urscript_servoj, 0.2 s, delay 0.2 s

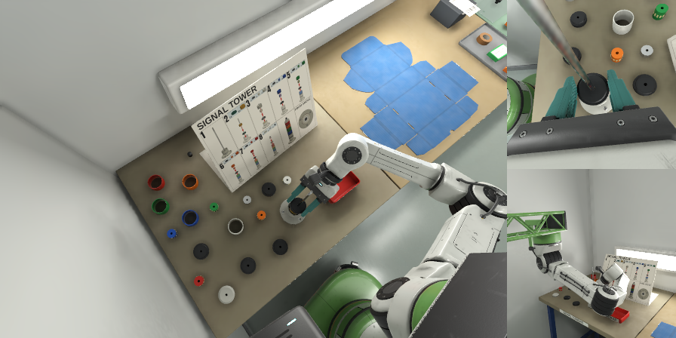R joints 102 73 -104 118 -67 73 -79, 603 -77 109, 1 71 -70, 100 -2 0, 48. Torso joints 355. Base. Camera 602 138 860, 22 -25 -94, -70 -72 2
servoj([1.7807, 1.2810, -1.8206, 2.0608, -1.1711, 1.2766, -1.3732])
rq_move(126)
set_torso([0.355])
set_base([0.000, 0.000, 0.0000])

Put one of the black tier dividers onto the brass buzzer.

servoj([1.7869, 1.2381, -1.8875, 2.0159, -1.2316, 1.2579, -1.4194])
rq_move(82)
